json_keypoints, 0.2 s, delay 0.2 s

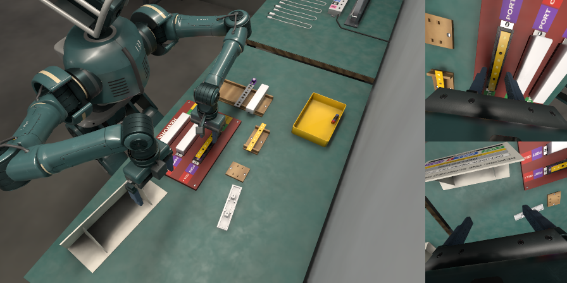R 460 -269 994, 0 0 -100, 0 100 0, 110. L 406 45 821, 0 0 -100, -100 -9 0, 40. Base. Camera 810 -506 1682, -35 50 -79, 83 56 -1
{"right": {"points": [459.5, -269.1, 1114.4, 459.5, -334.1, 994.3, 459.5, -204.1, 994.4]}, "left": {"points": [406.3, 44.6, 941.1, 376.3, 42.0, 821.1, 436.2, 47.3, 821.1]}, "base": [0.0, 0.0, 0.000]}

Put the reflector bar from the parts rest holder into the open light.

{"right": {"points": [459.5, -268.8, 1114.5, 459.5, -333.8, 994.5, 459.4, -203.8, 994.5]}, "left": {"points": [401.2, 128.7, 958.7, 371.0, 126.1, 838.7, 430.9, 131.4, 838.6]}}
